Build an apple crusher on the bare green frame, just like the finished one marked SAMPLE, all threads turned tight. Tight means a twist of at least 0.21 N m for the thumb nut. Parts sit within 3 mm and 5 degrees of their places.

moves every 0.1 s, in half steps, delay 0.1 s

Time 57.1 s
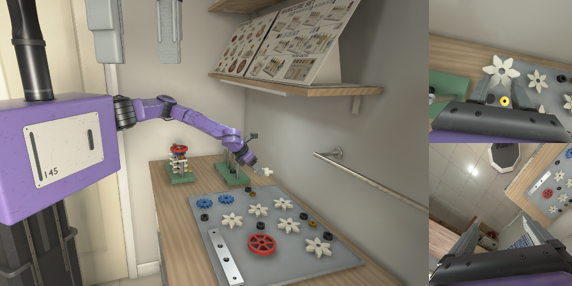C518 R483504328500600500540500592094e407482343 L553615515561577520531500405046e444552536

L448390581500504500500
L446394584502504500500
L439404592502504500500
L434418599500504500500
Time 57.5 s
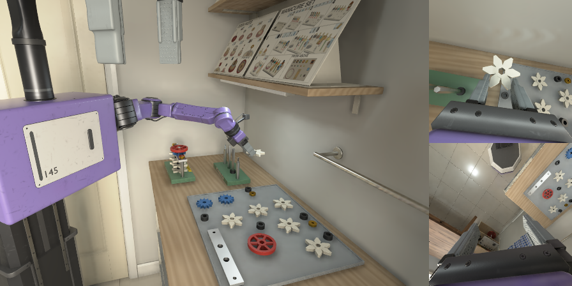C518 R483504328500600500540500592094e407482343 L544598528561577519529500404046e429554538

L429440609500504500500
L426462614500504500500
L424492618500504500500e421512491
L424518614500504500500e425510489
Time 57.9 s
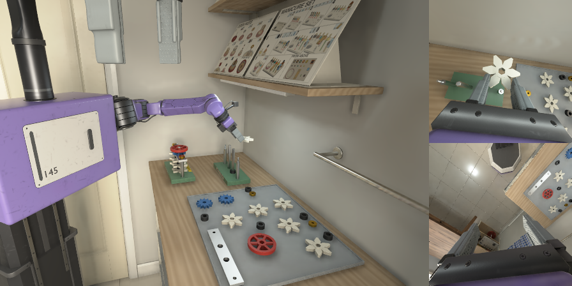C518 R483504328500600500540500592094e407482343 L532590546562577517526500404046e415556538

L429544607500504500500e435516486
L437560593
L451560573
L466552550
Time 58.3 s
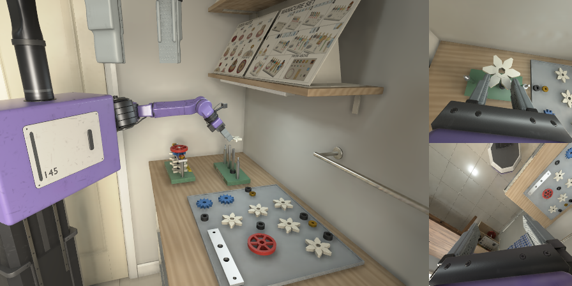C518 R483504328500600500540500592094e407482343 L522598562562577515525499403046e406559536

L481532528
hold
L496504504
hold
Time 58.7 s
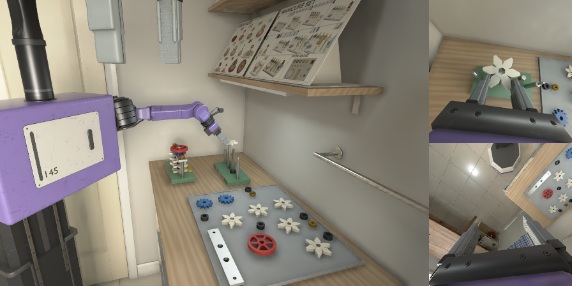C518 R483504328500600500540500592094e407482343 L519602566562577516525500403046e404561535

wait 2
L500500500
L500504498
L500506498500500498500
L500510498
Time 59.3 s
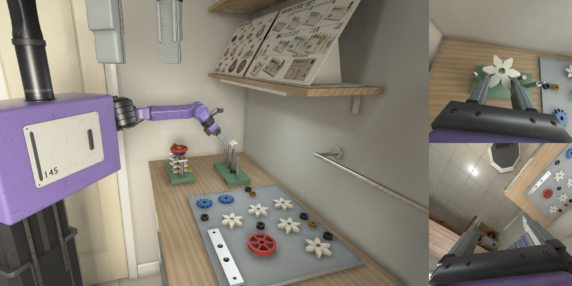C518 R483504328500600500540500592094e407482343 L519603566562577516525500403046e404561535

L500510500
L500512500
L500510500
L500510500
